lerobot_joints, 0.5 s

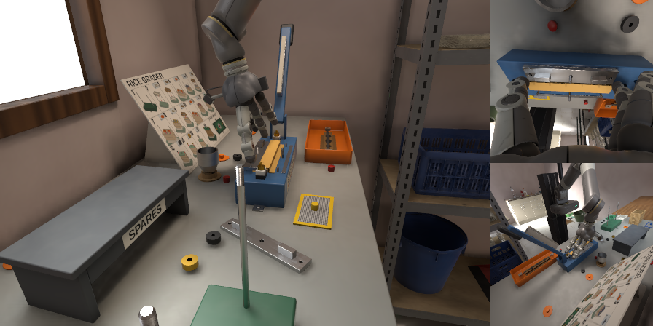R joints 12 55 -33 79 -1 79 28, 538 -341 103, -26 4 -97, -14 -99 -1, 152, tips 0 -92 176, 30 120 161, 0 90 178, -30 125 156. Torso joints 785. Base. Camera 481 397 356, 11 -91 -39, -99 -11 -4
{"j1.pos": 12.4, "j2.pos": 54.9, "j3.pos": -32.6, "j4.pos": 79.1, "j5.pos": -1.2, "j6.pos": 79.1, "j7.pos": 28.5, "grip.pos": 100, "thumb_x.pos": 0.0, "thumb_y.pos": -92.3, "thumb_z.pos": 175.8, "index_x.pos": 30.3, "index_y.pos": 120.0, "index_z.pos": 161.2, "middle_x.pos": 0.0, "middle_y.pos": 90.2, "middle_z.pos": 177.9, "ring_x.pos": -30.3, "ring_y.pos": 124.9, "ring_z.pos": 156.5, "t1.pos": 785.2, "forward.pos": 0.0, "left.pos": 0.0, "turn_left.pos": 0.0}

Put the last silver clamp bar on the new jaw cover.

{"j1.pos": 6.6, "j2.pos": 44.6, "j3.pos": -32.0, "j4.pos": 91.4, "j5.pos": -0.1, "j6.pos": 70.1, "j7.pos": 26.6, "grip.pos": 100, "thumb_x.pos": 0.0, "thumb_y.pos": -91.7, "thumb_z.pos": 175.8, "index_x.pos": 30.3, "index_y.pos": 125.0, "index_z.pos": 157.3, "middle_x.pos": 0.0, "middle_y.pos": 90.5, "middle_z.pos": 177.8, "ring_x.pos": -30.3, "ring_y.pos": 124.9, "ring_z.pos": 156.8, "t1.pos": 785.2, "forward.pos": -0.1, "left.pos": 0.0, "turn_left.pos": 0.0}
